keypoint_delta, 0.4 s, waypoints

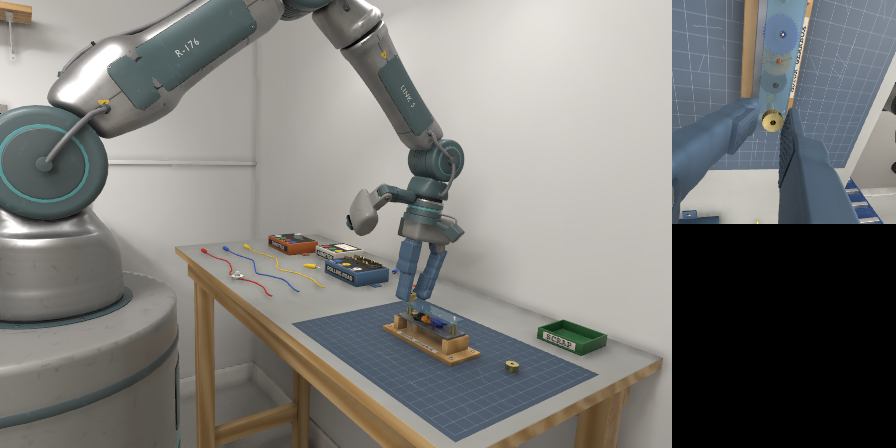R 139 268 813, -16 98 -8, -88 -18 -43, 25. Base. Camera 344, 1 17 98, 100 -4 0

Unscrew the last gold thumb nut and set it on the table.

R500499490499501497504501583 B500500500
